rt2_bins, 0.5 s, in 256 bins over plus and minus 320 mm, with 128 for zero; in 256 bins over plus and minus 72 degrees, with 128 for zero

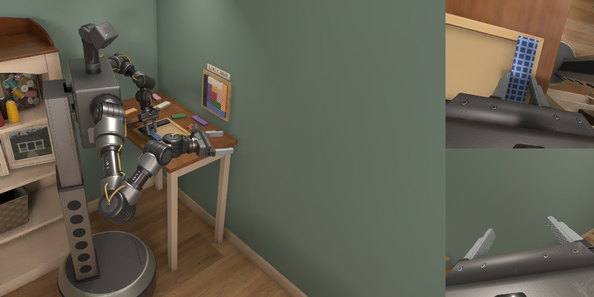R 469 -483 423, 100 -5 -7, -5 -100 -3, 110. L 351 273 54, 11 -30 -95, -94 -33 0, 38. Base. Camera -68 -1647 1224, 35 76 -54, 93 -37 7

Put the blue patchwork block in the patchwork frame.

0 128 128 128 128 128 128 0 129 129 126 129 129 128 196 128 128 128
